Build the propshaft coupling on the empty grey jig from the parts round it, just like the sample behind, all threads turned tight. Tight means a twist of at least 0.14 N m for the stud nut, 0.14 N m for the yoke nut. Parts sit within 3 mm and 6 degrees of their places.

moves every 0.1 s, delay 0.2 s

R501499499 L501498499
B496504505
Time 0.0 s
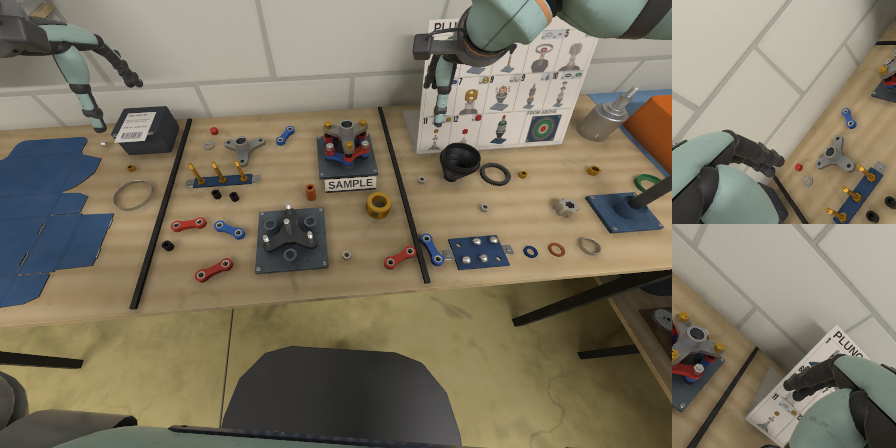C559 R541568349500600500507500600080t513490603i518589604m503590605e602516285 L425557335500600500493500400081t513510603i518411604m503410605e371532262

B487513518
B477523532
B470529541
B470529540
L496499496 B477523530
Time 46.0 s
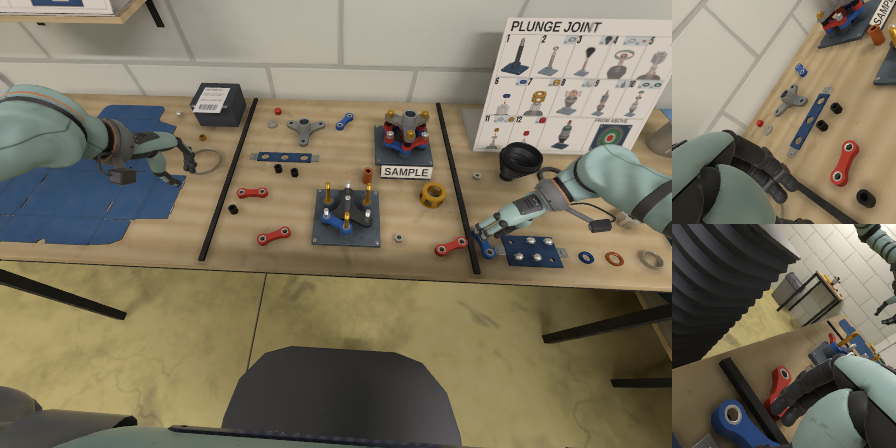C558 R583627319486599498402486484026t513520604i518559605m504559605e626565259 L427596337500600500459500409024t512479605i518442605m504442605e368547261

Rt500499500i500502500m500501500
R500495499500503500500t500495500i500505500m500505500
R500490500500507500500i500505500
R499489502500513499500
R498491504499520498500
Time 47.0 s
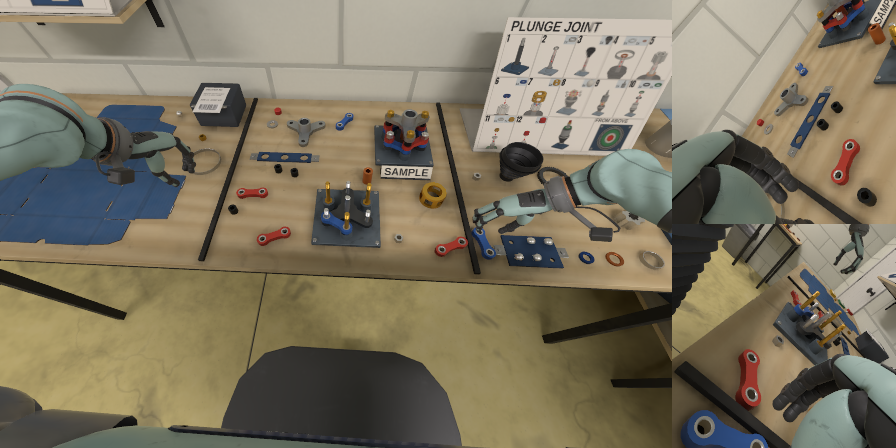C559 R582623322489599502405489529036t512515604i518564605m503564606e631558251 L427596337500600500459500409024t512479605i518442605m504442605e368547260

R498507502501510500500
R499506500500505500500
hold
hold
hold
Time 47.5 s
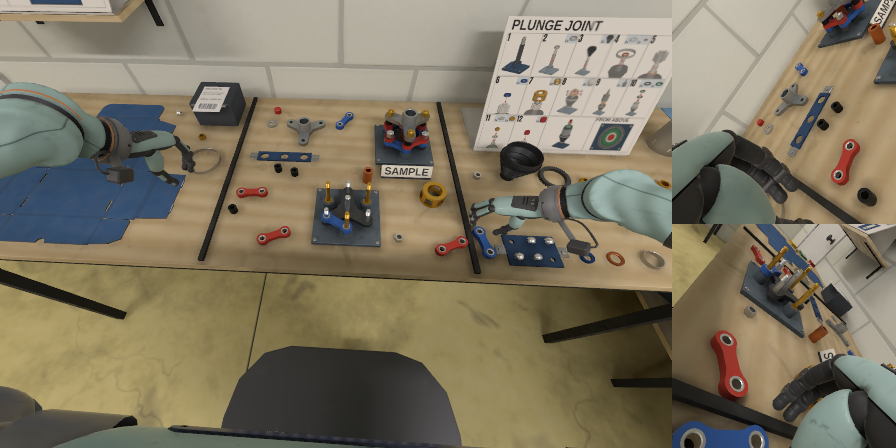C559 R581626323491599505414490551036t512515604i518564605m503564606e631557249 L427596337500600500459500409024t512479605i518442605m504442605e368546260

R500505500
R499512501501501500500
R499513500
R499510499
R500505499
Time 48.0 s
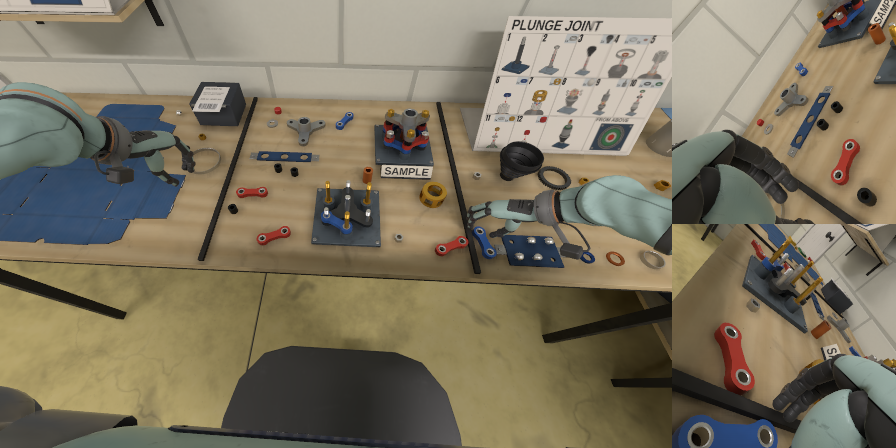C559 R581631324491599506415489551036t512515604i518564605m503564606e631560250 L427596337500600500459500409024t512479605i518442605m504442605e368546260

R500502499500500499500
hold
hold
Rt500503500i500498500m500498500
Rt500505500i500495500m500496500
hold
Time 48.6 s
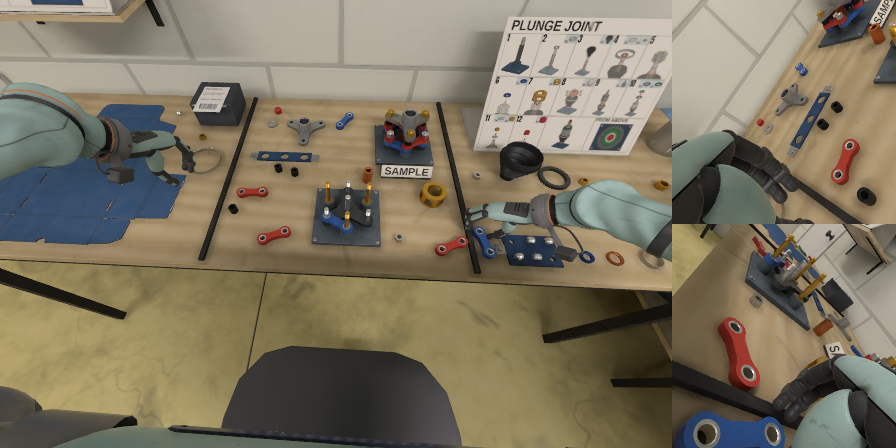C559 R581632324491599506415489551036t512515604i518564605m504563605e630561250 L427596337500600500459500409024t512479605i518442605m504442605e368547261

Rt500504500m500496500
Rt500504500i500495500m500496500
Ri500495500m500496500
Rt500504500i500494500m500496500
Rt500499500m500496500
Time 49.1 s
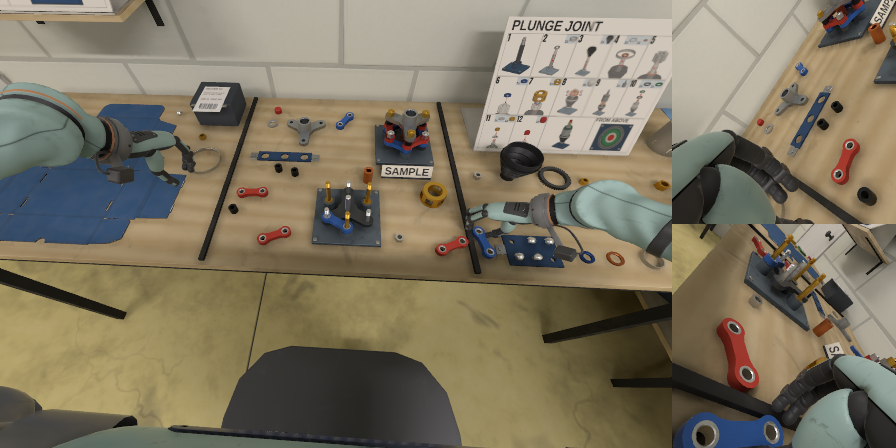C559 R581632324491599506415489551027t512520604i518562606m504559605e631561250 L427596337500600500459500409024t512479605i518442605m504442605e369547261

Ri500493499m500496500
Ri500492499m500496500
Rm500496500
Rm500501500
Ri500492499
hold
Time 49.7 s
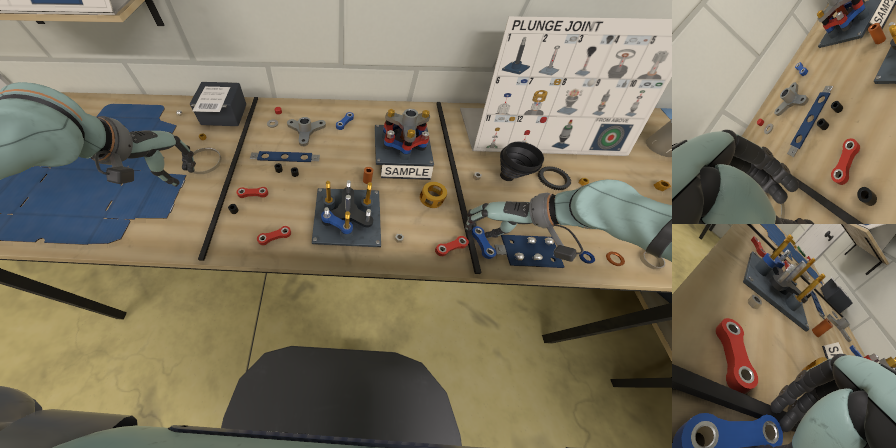C559 R581631324491599506415489551025t512519604i518561606m504554605e631561250 L427596337500600500459500409024t512479605i518442605m504442605e369547261

hold
Ri500491499
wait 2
Ri500490499
Ri500489499
hold
Ri500487498
Ri499486498
hold
Ri499486498
Ri500486498
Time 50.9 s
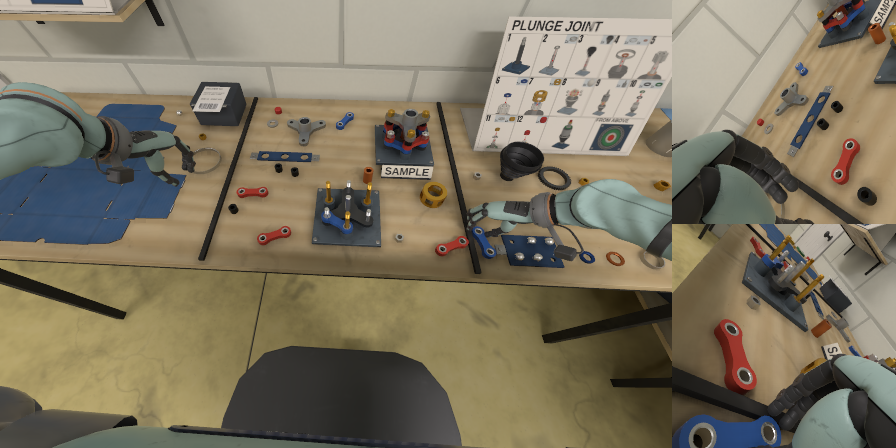C559 R581631325490599506415488551024t512519604i518557607m504555605e631561250 L427596337500600500459500409024t512479605i518442605m504442605e369547261

hold
Rt501508499i499486496m500498500
Rt502515496i498483493m500495498
Rt502520494i498480492m500494498
hold
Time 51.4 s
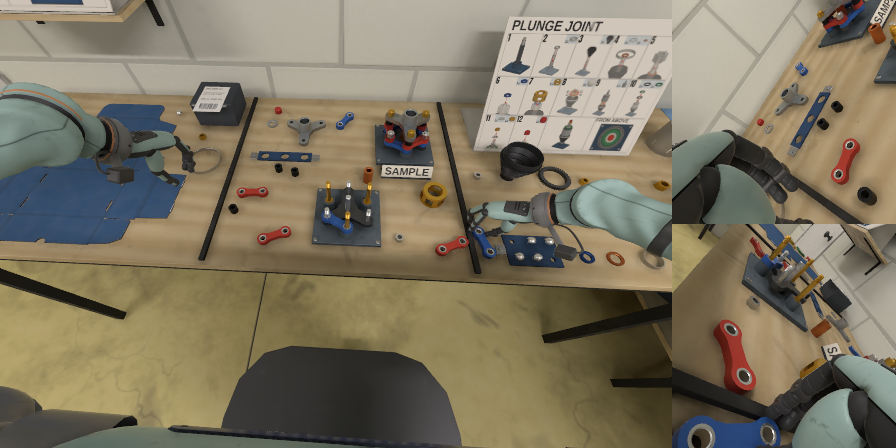C559 R581631325490599506415488551020t512521604i518554608m504553605e631561250 L427596337500600500459500409024t512479605i518442605m504442605e369547261

Rt502513497i500482494
Rt502507499i500486496m500498500
Rt502505500i499487497m500499500
hold
R502503498
R500495499
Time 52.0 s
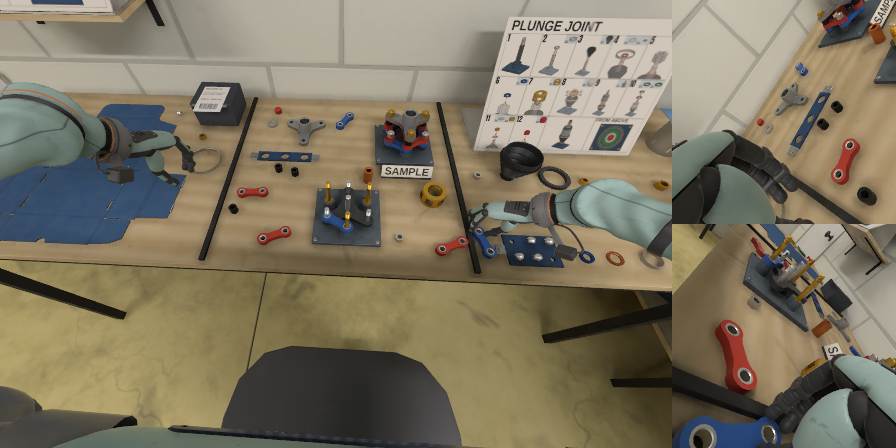C558 R581631325491599506415489551018t512521605i518552608m503552604e631561250 L427596337500600500459500409024t512479605i518442605m504442605e369547261

R494484501499501499500
R477475506500503500500t501508498i500491497m500498500
R460471510500504500500t500506499i500495499m500497500
R450473513500504500500t499498501i501502501m500501501
R466484509500503500500t500501501i500502501m500497501 L499499499
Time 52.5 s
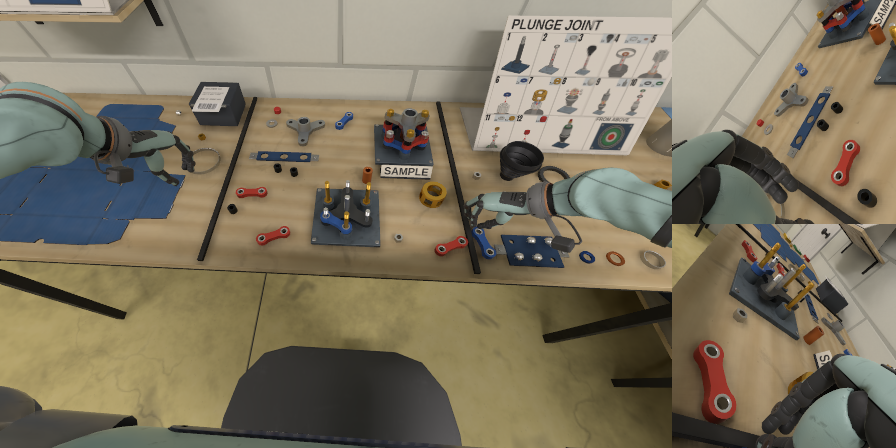C559 R571622327492599506417490554003t513529603i517540604m503550604e629556254 L427595337500600500459500409024t512479605i518442605m504442605e368546260

Rt500502501m500496501
Rt500505500m500495500
R501498498t500502500i500504501m500499500
R503495497500497500500t500495500i501514501m500507500
R506491496500494499500t500491500i501517501m500511500
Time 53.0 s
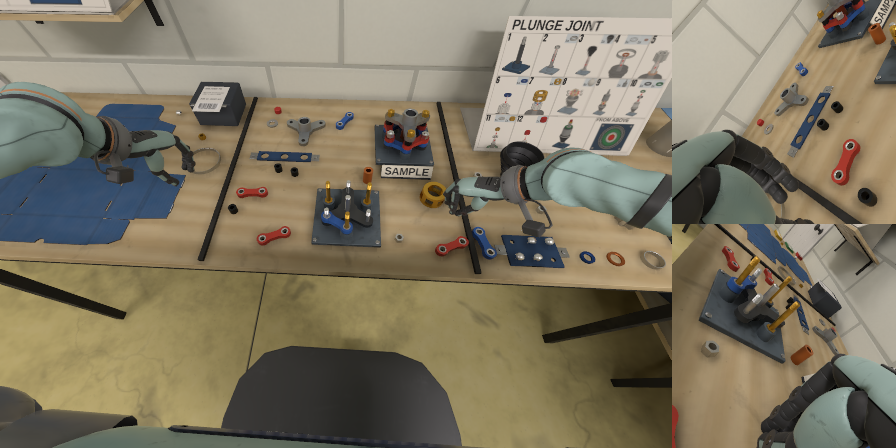C559 R562618329492599506418490557000t513530605i517540605m503546605e628556259 L427595337500600500459500409024t512479605i518442605m504442605e368546260

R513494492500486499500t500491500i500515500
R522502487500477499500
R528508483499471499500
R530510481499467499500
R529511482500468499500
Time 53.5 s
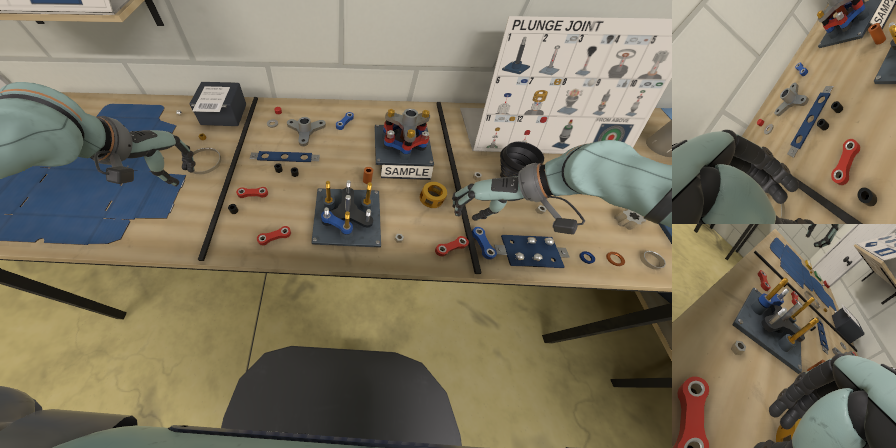C559 R572618324492600503404492527023t513521605i517557606m503557605e629557256 L427595337500600500459500409024t512479605i518442605m504442605e368546260

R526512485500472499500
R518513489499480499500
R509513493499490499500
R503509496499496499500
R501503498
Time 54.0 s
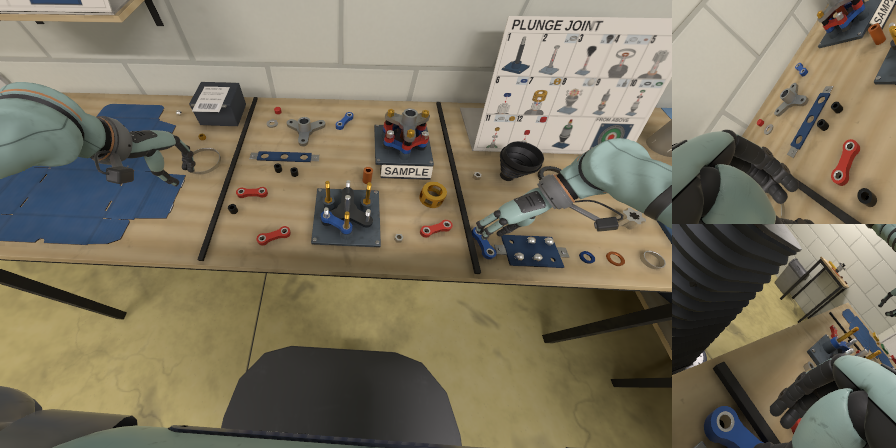C559 R583625317492600499402492485024t513521605i517558606m503557606e627562257 L427595337500600500459500409024t512479605i518442605m504442605e368546260

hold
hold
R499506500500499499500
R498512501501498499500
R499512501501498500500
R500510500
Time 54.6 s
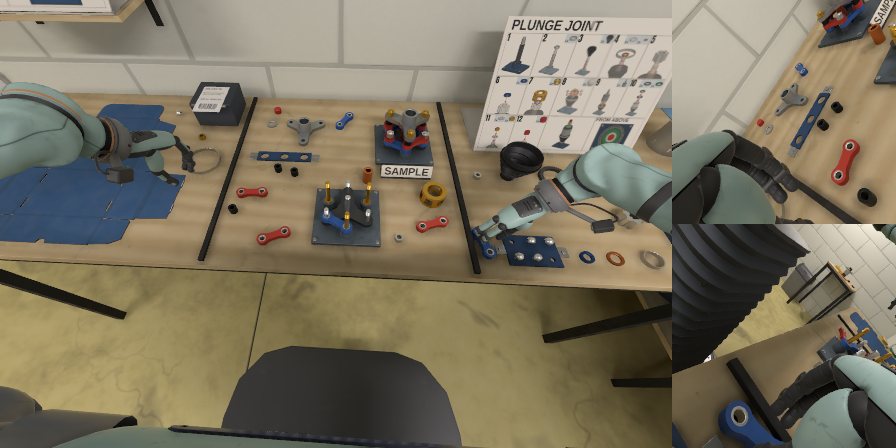C559 R583629317493600499402493482024t513521605i517558606m503557606e626564259 L427595337500600500459500409024t512479605i518442605m504442605e368546260

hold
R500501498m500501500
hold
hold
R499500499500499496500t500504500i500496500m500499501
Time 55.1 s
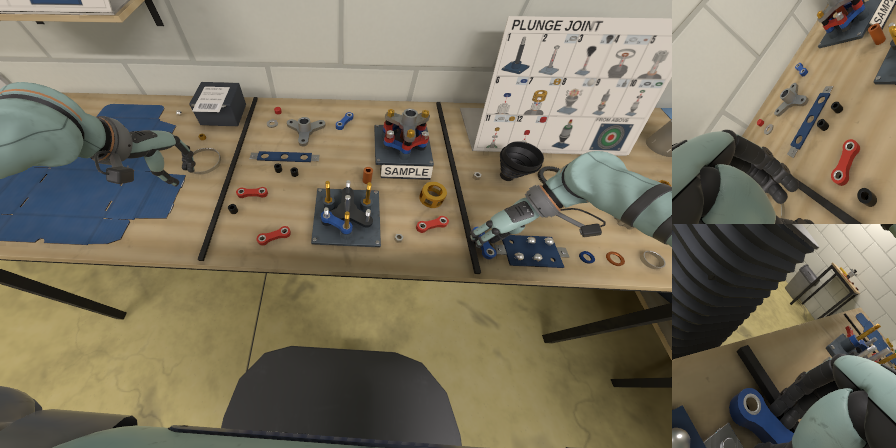C559 R583632318493600499402493481023t513521605i517558606m503556605e626566259 L427596337500600500459500409024t512479605i518442605m504442605e368546260

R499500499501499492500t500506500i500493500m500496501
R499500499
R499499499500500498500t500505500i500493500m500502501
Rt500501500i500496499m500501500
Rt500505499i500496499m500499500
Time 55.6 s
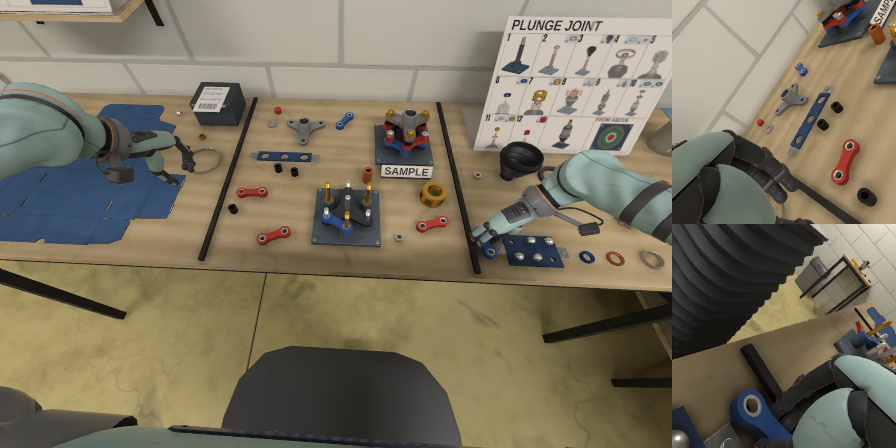C559 R583632318500600500402500480014t513525605i517552606m504552605e626565260 L427596337500600500459500409024t512479605i518442605m504442605e368547260

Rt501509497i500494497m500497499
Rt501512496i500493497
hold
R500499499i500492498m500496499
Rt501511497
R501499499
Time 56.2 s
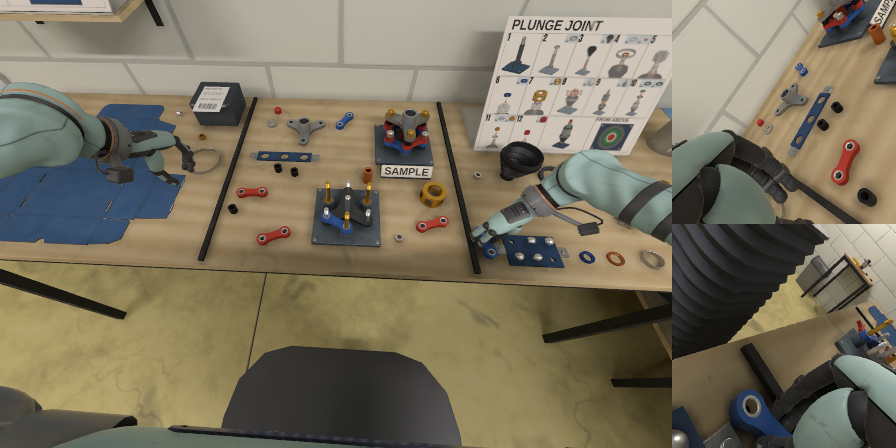C559 R583632317500600500402500480011t513527604i518551606m503551605e626565260 L427595337500600500459500409024t512479605i518442605m504442605e368546260

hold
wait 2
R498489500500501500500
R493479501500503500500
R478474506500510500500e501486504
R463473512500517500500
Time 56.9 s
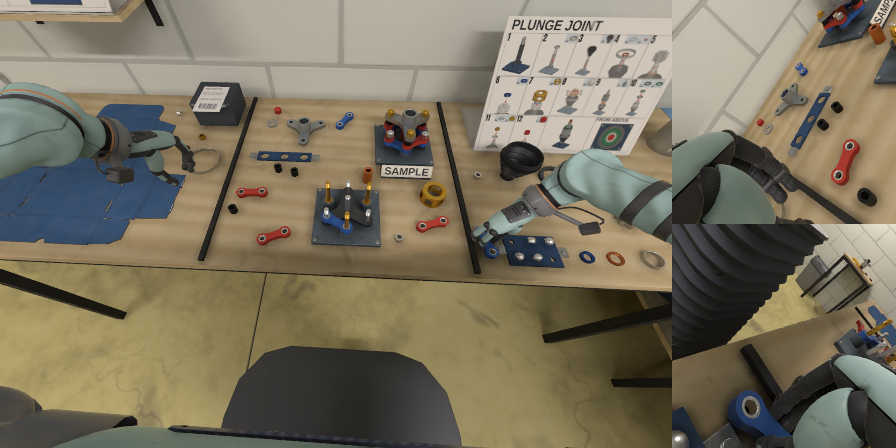C559 R582630318500600500402500481011t513526604i518550606m503551605e626563260 L427596337500600500459500409024t512479605i518442605m504442605e368546260

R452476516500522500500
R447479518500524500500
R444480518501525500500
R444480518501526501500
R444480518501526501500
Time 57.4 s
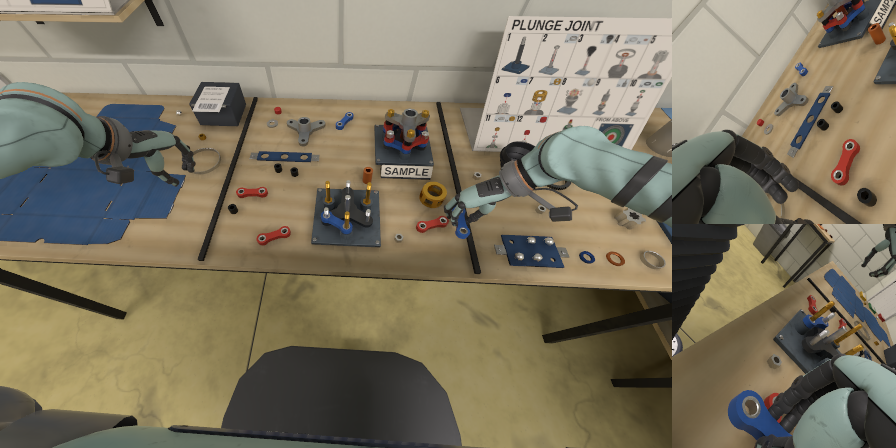C559 R560618326502600499401502517011t513526604i518550606m503551605e623559268 L427596337500600500459500409024t512479605i518442605m504442605e368546260

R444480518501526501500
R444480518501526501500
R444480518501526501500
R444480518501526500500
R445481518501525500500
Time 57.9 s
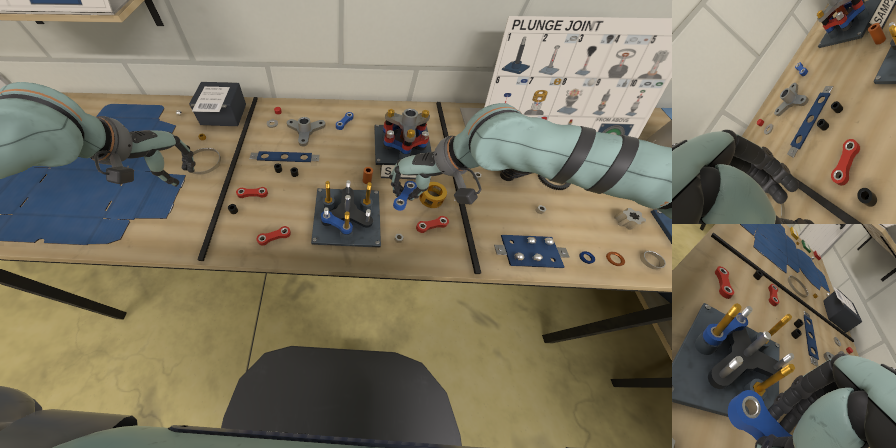C559 R530608337501600499421501561011t513526604i518550606m503551605e608556286 L427596337500600500459500409024t512479605i518442605m504442605e368546260

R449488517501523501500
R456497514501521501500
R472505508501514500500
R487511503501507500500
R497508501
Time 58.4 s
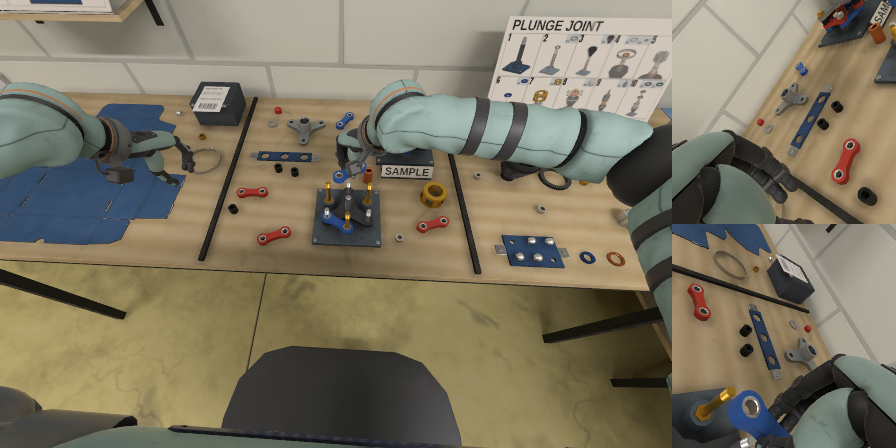C559 R503604346500600499453501588011t513526604i518550606m503551605e584555300 L427596337500600500459500409024t512479605i518442605m504442605e369546260

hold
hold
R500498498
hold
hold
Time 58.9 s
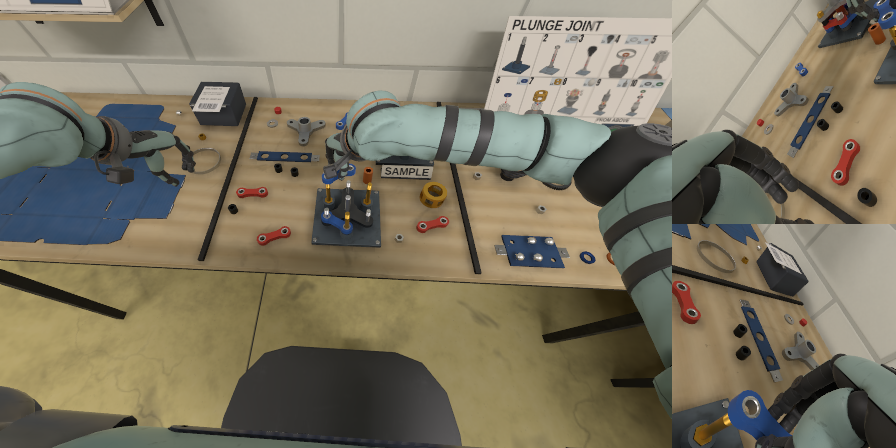C559 R501607347500600500456501590011t513526604i518550606m503551605e582557301 L427596337500600500459500409024t512479605i518442605m504442605e368546260

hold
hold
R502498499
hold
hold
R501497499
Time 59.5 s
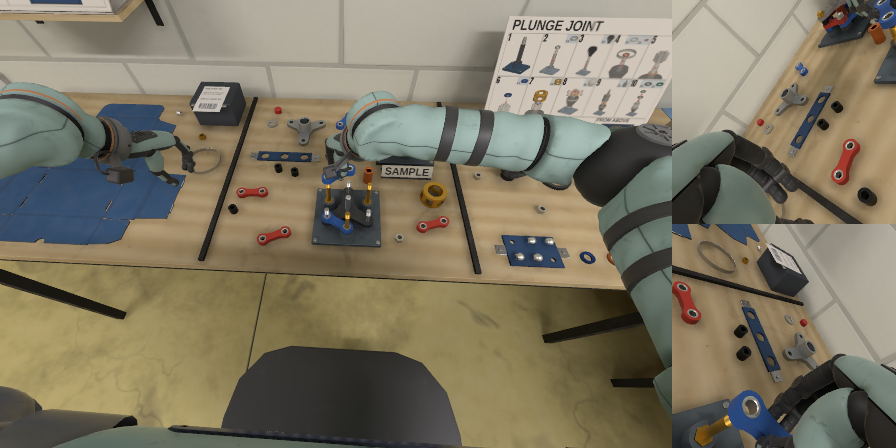C559 R502607347500600500456500590011t513526604i518550606m503551605e582557301 L427596337500600500459500409024t512479605i518442605m504442605e369546260

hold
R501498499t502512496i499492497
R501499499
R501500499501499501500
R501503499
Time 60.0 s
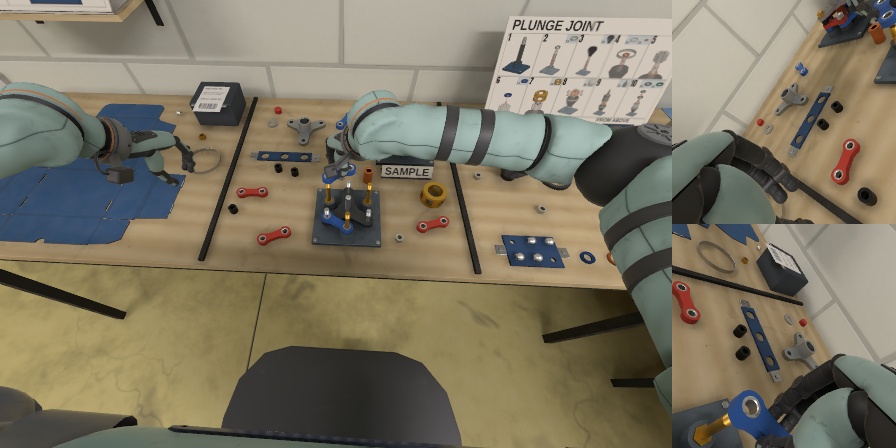C559 R502607347500600500456500590011t513527604i518550606m503551605e582557301 L427596337500600500459500409024t512479605i518442605m504442605e369546260

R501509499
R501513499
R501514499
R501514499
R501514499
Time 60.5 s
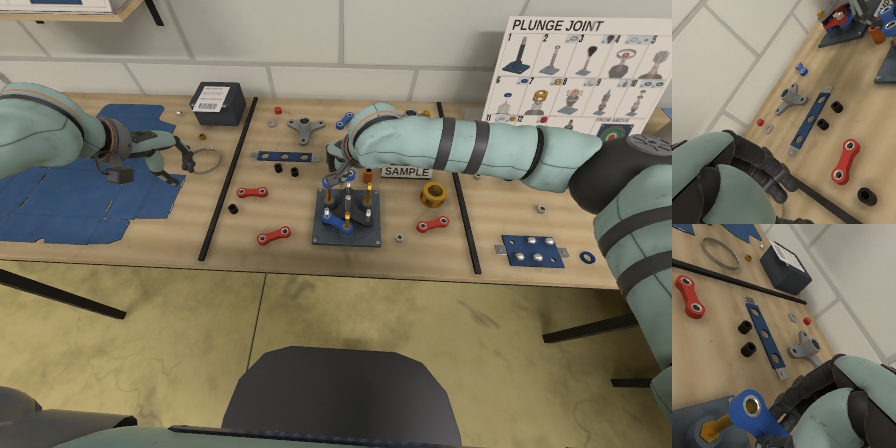C559 R502613347500600500455500589011t513527604i518551606m503551605e582561300 L427596337500600500459500409024t512479605i518442605m504442605e369546260

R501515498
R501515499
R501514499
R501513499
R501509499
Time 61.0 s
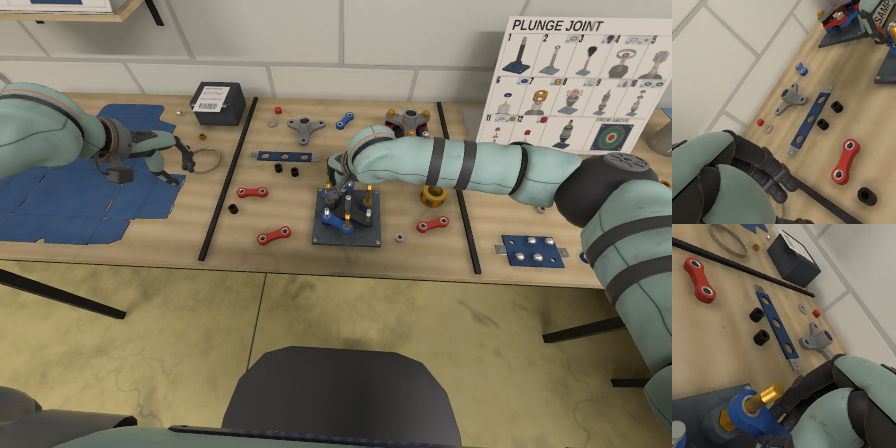C559 R502622347500600500455500589011t513527604i518551606m503551605e582567299 L427596337500600500459500409024t512479605i518442605m504442605e369546260

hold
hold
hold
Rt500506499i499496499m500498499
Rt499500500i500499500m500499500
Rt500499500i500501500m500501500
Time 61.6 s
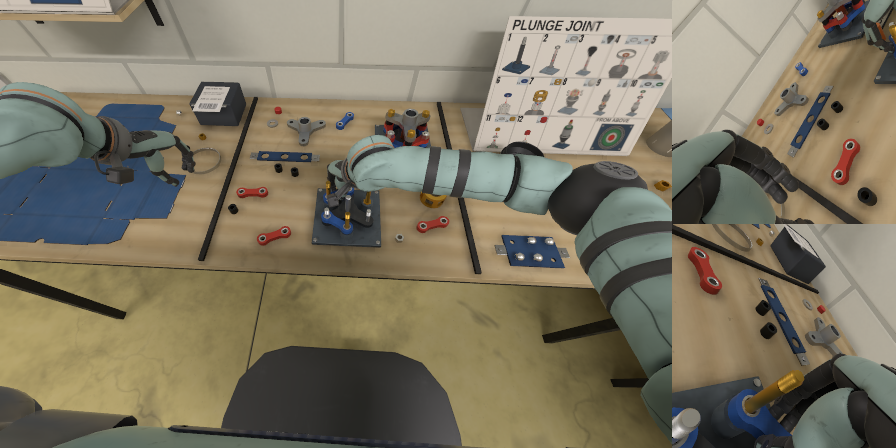C559 R502624347500600500455499589011t513527604i518551606m503551605e581568298 L427596337500600500459500409024t512479605i518442605m504442605e369546260

Rt500499500i500502500m500502500
Rt500498500i500502500m500503500
Rt500498500i500503500m500503500
Rt500495500i500505500m500505500
Rt500497500
hold
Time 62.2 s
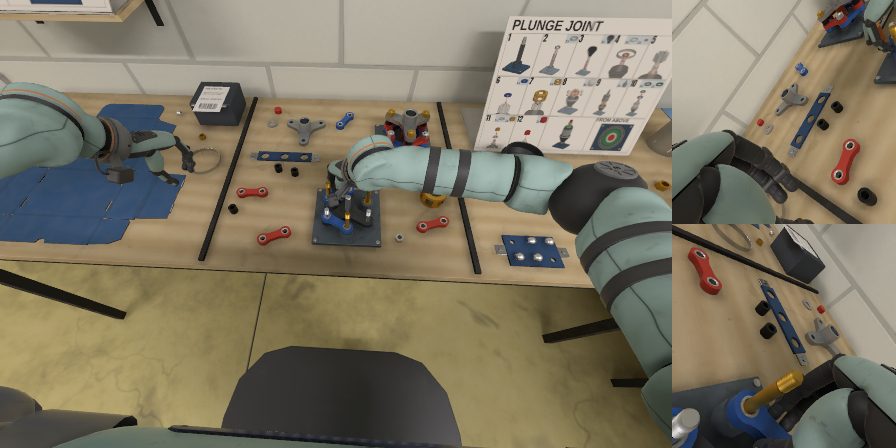C559 R502624347500600500455499589018t513523605i518554606m503554605e581568298 L427596337500600500459500409024t512479605i518442605m504442605e369546260

hold
hold
hold
R501487499
R502473498
R510461497
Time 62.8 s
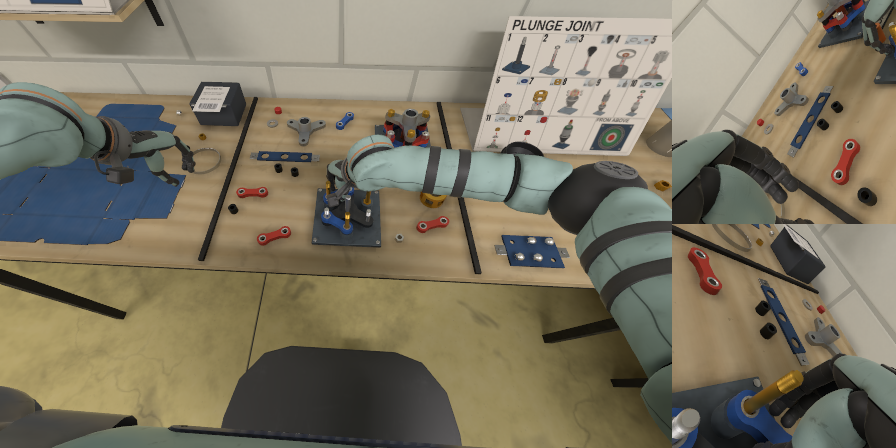C559 R502622347500600500455499589024t513521605i518558606m503558605e581567299 L427596337500600500459500409024t512479605i518442605m504442605e369546260

R520454495500501500500
R536461491500502500500e533471492
R551472487500503500500
R560482486500504500500
R563490485499504500500
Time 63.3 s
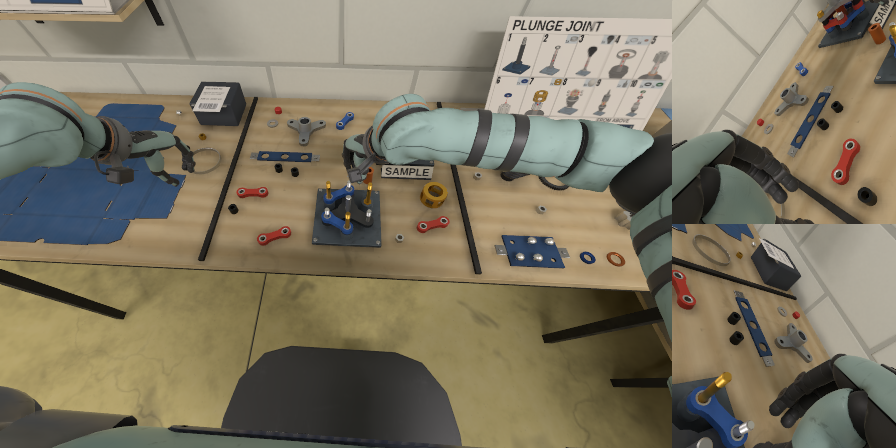C559 R516603344499600501458499591024t513521605i518558606m503558605e597554295 L427596337500600500459500409024t512479605i518442605m504442605e369546260

R563492485499504499500
R562493485499504499500
R562493485499504500500
R563493485499504500500
R563493485499504499500
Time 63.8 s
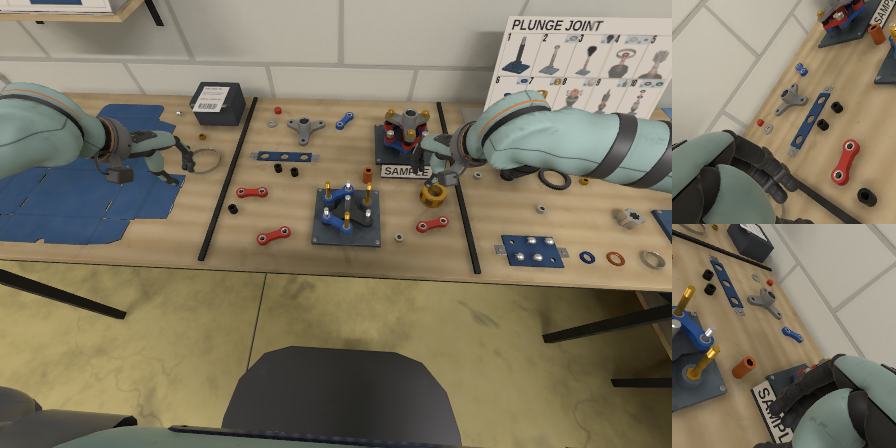C559 R549599335499600501464499593024t513521605i518558606m503558605e620546273 L427596337500600500459500409024t512479605i518442605m504442605e368546260

R562493485499504499500
R557493486500503499500
R550494487500503500500
R537495491
R524496494499502499500
